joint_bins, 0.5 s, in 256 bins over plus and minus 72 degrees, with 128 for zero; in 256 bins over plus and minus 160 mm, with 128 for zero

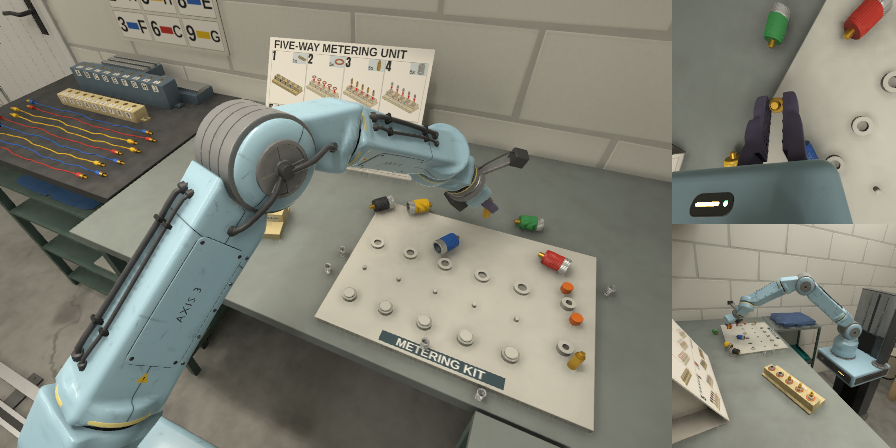R joints 15 48 -12 75 -37 27 -130, 718 -332 102, 43 -53 -73, -79 -61 -2, 13. Torso joints 446. Base. Camera 118 -313 599, 63 33 -70, 42 -91 -5

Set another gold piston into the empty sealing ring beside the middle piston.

92 116 106 158 120 125 161 36 128 128 128 128
